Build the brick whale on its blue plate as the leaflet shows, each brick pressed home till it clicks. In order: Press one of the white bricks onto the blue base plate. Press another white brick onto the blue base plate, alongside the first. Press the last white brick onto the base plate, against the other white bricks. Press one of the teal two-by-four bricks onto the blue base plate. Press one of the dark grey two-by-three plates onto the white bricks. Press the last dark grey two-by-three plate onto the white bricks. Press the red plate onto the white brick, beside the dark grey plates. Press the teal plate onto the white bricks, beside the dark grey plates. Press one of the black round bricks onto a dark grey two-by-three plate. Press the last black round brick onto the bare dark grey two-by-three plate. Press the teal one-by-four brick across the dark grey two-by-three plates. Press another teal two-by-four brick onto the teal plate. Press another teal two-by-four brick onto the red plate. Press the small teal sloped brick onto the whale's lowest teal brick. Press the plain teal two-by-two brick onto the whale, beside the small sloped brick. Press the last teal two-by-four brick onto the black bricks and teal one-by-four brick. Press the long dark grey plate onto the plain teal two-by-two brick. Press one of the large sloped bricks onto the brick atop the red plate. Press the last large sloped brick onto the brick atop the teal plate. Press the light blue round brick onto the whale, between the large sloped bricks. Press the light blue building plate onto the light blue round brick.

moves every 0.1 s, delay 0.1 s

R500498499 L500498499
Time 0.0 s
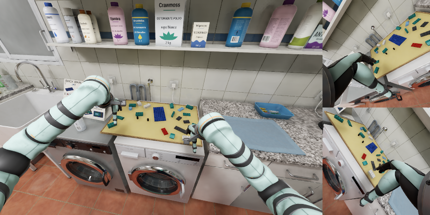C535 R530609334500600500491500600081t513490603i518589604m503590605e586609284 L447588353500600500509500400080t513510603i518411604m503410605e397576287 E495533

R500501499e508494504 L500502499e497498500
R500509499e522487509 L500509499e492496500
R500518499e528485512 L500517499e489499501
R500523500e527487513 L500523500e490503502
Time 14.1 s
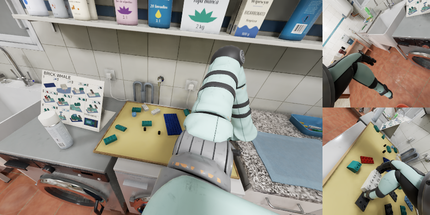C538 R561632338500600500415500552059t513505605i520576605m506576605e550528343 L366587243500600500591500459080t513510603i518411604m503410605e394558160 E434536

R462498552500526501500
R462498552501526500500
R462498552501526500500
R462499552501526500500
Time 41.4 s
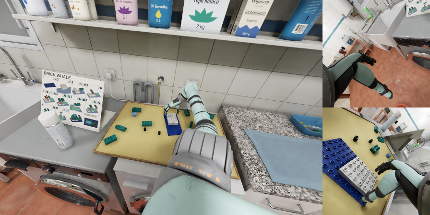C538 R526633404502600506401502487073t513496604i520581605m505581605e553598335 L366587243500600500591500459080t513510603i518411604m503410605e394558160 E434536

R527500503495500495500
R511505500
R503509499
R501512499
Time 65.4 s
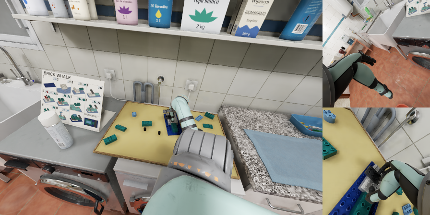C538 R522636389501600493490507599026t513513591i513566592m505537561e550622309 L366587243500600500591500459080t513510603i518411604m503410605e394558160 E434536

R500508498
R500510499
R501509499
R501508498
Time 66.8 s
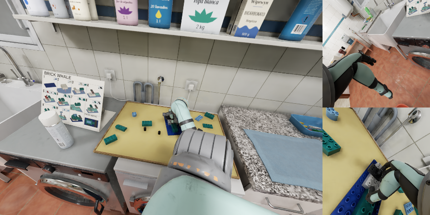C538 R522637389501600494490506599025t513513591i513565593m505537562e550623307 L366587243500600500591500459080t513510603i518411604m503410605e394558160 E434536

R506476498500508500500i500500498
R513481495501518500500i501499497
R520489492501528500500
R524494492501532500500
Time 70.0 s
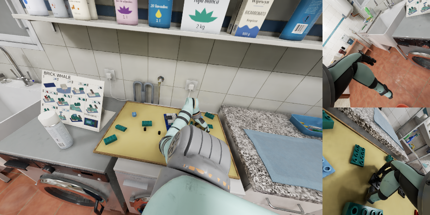C538 R570646375501600500578500438025t513513591i513566591m505537562e515618326 L366587243500600500591500459080t513510603i518411604m503410605e394558160 E434536

hold
hold
Rt500504500i500495501
hold
hold
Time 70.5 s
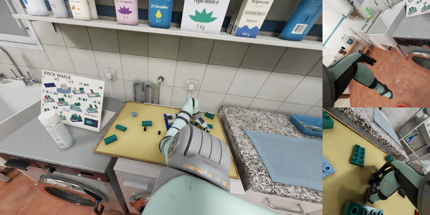C538 R570646375501600500578499438024t514514590i513565591m505537562e515618326 L366587243500600500591500459080t513510603i518411604m503410605e394558160 E434536

Rt500502500i500495500
Ri501495500
Rt500502500
Ri500495500
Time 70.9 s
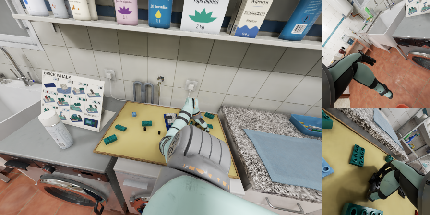C538 R570646375501600500578499437019t514517590i514562591m505537562e514619326 L366587243500600500591500459080t513510603i518411604m503410605e394558160 E434536

R500500500t501503500
Rt500501500i500500501
Ri500498499
Rt500502499i501497499m500500497
hold
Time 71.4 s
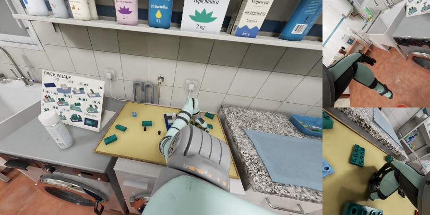C538 R570646375501600500578499438017t514519591i514561591m505537562e515618326 L366587243500600500591500459080t513510603i518411604m503410605e394558160 E434536

R500498500t500503499i500496499
R500494500m500500497
R501490499
R501488498m500500497
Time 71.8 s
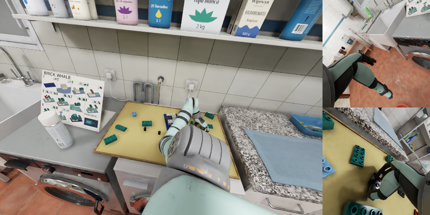C538 R570645375501600500578500438016t514519590i514559591m505537558e514618326 L366587243500600500591500459080t513510603i518411604m503410605e394558160 E434536

R500482499500499500500t500504499m500500497
R498475500500497500500i500496500
R493476503500489500500
R487483506500477500500
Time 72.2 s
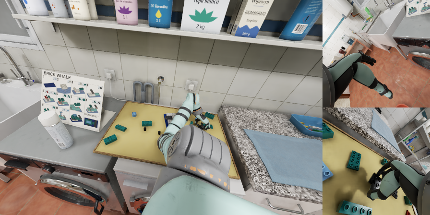C538 R569637375501600500581500441016t513519590i514559591m505537555e513616328 L366587243500600500591500459080t513510603i518411604m503410605e394558160 E434536

R483489508500469500500
R482492509500467501500
R482494509500467501500e513514480
R482495510500467500500e517513480
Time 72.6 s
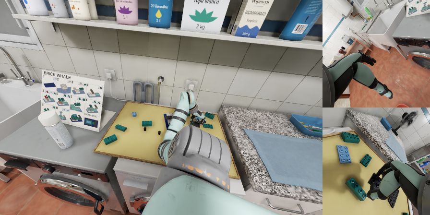C538 R561633379500600500599500483016t513519590i514559592m505537555e514621322 L366587243500600500591500459080t513510603i518411604m503410605e394558160 E434536

R481496510500467500500e517511482
R481496510500467501500e518509484
R482496509500467501500e521507486
R482497509500466501500
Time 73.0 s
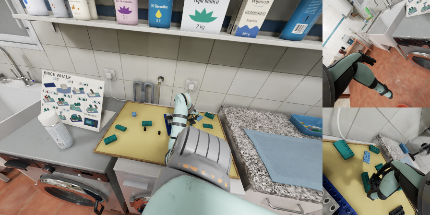C538 R553632384501600500595499533016t513519590i514559592m505537555e521626314 L366587243500600500591500459080t513510603i518411604m503410605e394558160 E434536

R482498510501467501500
R482499510501467501500
R482499510500467501500e529498493
R482499510500467501500e531496495
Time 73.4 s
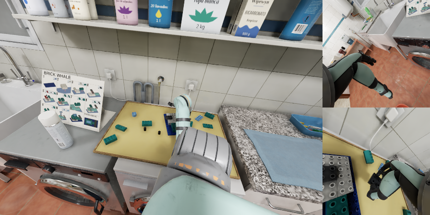C538 R544632389501600500567499575016t513519590i514559592m505537555e531628309 L366587243500600500591500459080t513510603i518411604m503410605e394558160 E434536

R482500510500466502500
R482501510500466502500
R483501509501468501500
R484501509501471501500
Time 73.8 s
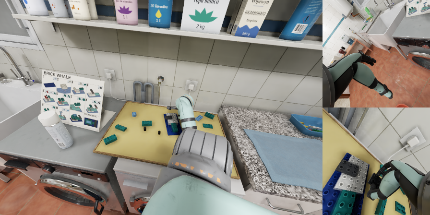C538 R536633393501600499522500598016t513519590i514559592m505537555e544625308 L366587243500600500591500459080t513510603i518411604m503410605e394558160 E434536

R487502507500476501500
R492503505500483501500
R496502503501490501500
R499500501501496501500
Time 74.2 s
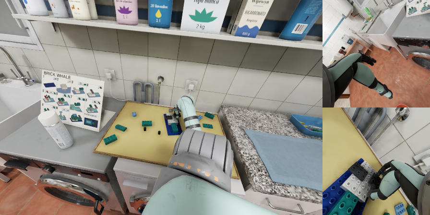C538 R531634396501600500490500599016t513519590i514559592m505537555e550622309 L366587243500600500591500459080t513510603i518411604m503410605e394558160 E434536

hold
hold
R500499499496500503500
R499501499493500505500
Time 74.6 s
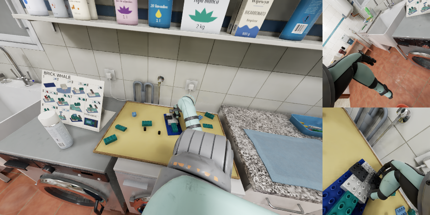C538 R530635396499600499488501599016t513519590i514559592m505537555e551622309 L366587243500600500591500459080t513510603i518411604m503410605e394558160 E434536

R498505499492500505500
R498507499493501504500
R498505499
R499503499499500501500
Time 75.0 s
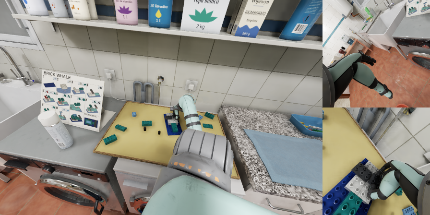C538 R529638396493599488488511599016t513519590i514559592m505537555e550620312 L366587243500600500591500459080t513510603i518411604m503410605e394558160 E434536

hold
R500499500
hold
hold
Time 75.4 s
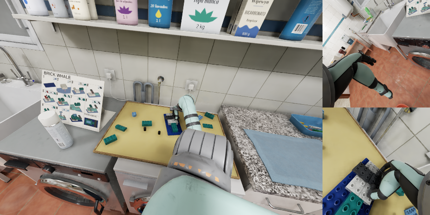C538 R529638396492599488488511599016t513519591i514559592m505537555e550620313 L366587243500600500591500459080t513510603i518411604m503410605e394558160 E434536

R500498500t501503500i501497499
R500497500t500501500i500499500
R500497499t500499500i500501500
Ri500502500
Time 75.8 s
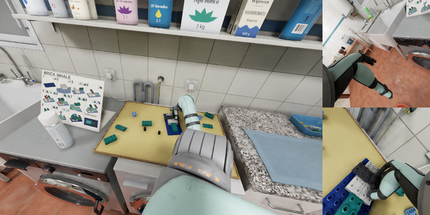C538 R528638397492599488488511599016t513519591i514559592m505537555e550620313 L366587243500600500591500459080t513510603i518411604m503410605e394558160 E434536

Rt500498500i500503500
R501497499t499497500i499503500
R501493498t499495500i499505500m500500503
R501489495501500499500t500496500m500500505
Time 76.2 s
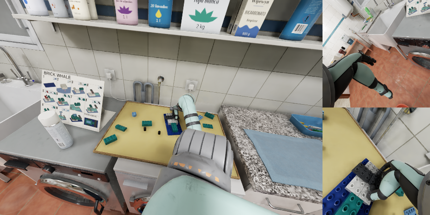C538 R529638396492599488488511599020t513516591i514562592m505537555e550620313 L366587243500600500591500459080t513510603i518411604m503410605e394558160 E434536

R503490486503500496500m500500505
R504495478504500493500m500500504
R503501482503500494500m500500503
R502505491
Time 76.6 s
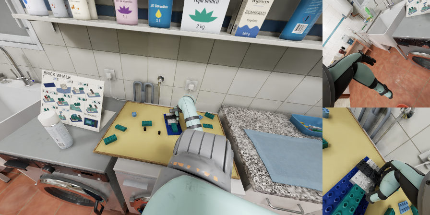C538 R530635390499600493489507599025t513513591i513565592m505536560e552621309 L366587243500600500591500459080t513510603i518411604m503410605e394558160 E434536

R501508497
R500510499m500500501
R500510499
R500509499
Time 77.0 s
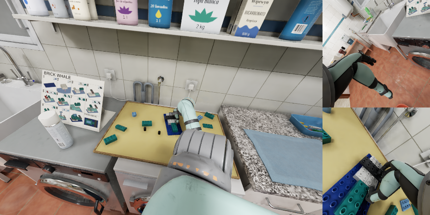C538 R530638390500600494489506599025t513513591i513565590m505536562e552623306 L366587243500600500591500459080t513510603i518411604m503410605e394558160 E434536

R500508499
R500508499
Ri499501504
hold
R500507499i499502505
